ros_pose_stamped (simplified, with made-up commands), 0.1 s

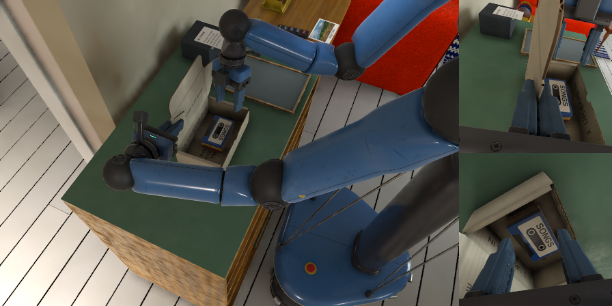R 494 -11 116, -3 25 -97, -95 30 10, 53. L 582 136 156, -9 -92 -37, -100 9 3, 7. Base. Camera 261 594 903, 19 -49 -85, -93 -36 0
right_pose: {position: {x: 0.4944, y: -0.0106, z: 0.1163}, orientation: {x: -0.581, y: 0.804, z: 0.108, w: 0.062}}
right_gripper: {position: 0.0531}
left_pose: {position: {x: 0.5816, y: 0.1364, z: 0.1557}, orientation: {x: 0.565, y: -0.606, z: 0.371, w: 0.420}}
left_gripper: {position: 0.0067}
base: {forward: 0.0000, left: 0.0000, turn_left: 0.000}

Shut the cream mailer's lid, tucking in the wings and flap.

right_pose: {position: {x: 0.4931, y: -0.0513, z: 0.1225}, orientation: {x: -0.475, y: 0.853, z: 0.197, w: 0.085}}
right_gripper: {position: 0.0203}
left_pose: {position: {x: 0.5817, y: 0.1361, z: 0.1558}, orientation: {x: 0.566, y: -0.606, z: 0.369, w: 0.419}}
left_gripper: {position: 0.0000}
base: {forward: 0.0000, left: -0.0002, turn_left: 0.000}
